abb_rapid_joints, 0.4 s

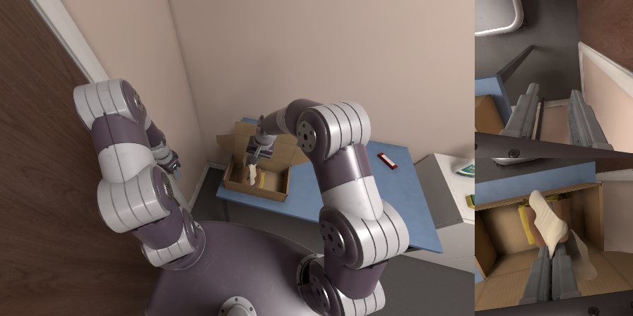R joints -29 28 21 90 9 35 22, 439 50 1049, 5 13 -99, 0 99 13, 6. L joints 36 11 40 106 0 22 -57, 316 376 1001, 1 0 -100, 34 94 0, 37. Torso joints 811. Base. Camera 12 20 1676, 55 14 -82, 24 -97 0
T_ROB_R: MoveAbsJ [-29.4,27.8,21.2,89.9,9.3,35.0,22.1], vmax, fine, tool0;
T_ROB_R: g_MoveTo 6.2;
T_ROB_L: MoveAbsJ [36.3,11.2,40.2,105.7,0.3,22.4,-56.5], vmax, fine, tool0;
T_ROB_L: g_MoveTo 36.7;
Set_torso [811.0];
Set_base [0.0,0.0,0.0];

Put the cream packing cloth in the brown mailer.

T_ROB_R: MoveAbsJ [-31.9,33.3,23.2,83.5,26.2,29.5,9.7], vmax, fine, tool0;
T_ROB_R: g_MoveTo 5.7;
Set_base [0.0,-0.2,0.0];
